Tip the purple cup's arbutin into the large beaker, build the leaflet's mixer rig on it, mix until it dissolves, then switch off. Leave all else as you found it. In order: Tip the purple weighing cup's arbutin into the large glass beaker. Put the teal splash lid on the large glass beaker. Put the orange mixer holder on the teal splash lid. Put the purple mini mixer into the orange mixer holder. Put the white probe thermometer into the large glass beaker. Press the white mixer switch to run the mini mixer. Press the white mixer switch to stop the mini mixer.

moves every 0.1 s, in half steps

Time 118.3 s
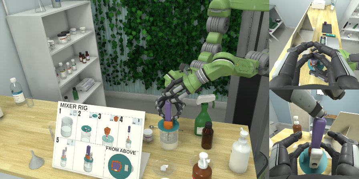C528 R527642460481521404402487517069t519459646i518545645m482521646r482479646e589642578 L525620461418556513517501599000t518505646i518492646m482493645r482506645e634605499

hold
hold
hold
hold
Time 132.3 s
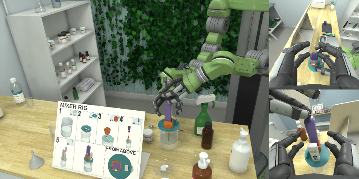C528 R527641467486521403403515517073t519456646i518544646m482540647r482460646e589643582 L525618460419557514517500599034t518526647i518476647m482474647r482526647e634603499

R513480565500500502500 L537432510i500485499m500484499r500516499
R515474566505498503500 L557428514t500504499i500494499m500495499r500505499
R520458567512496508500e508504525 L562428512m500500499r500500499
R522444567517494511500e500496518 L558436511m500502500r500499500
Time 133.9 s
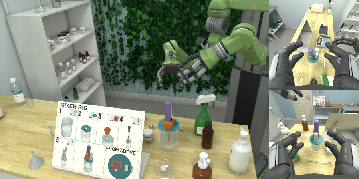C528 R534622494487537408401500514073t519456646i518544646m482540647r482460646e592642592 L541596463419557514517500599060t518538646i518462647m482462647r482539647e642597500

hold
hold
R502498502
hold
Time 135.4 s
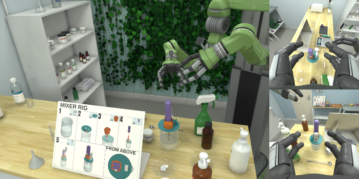C528 R534622495487537408401500514073t519456646i518544646m482540647r482460646e592642593 L541596463419557514517500599060t518538646i518462647m482462647r482539647e642597500

done
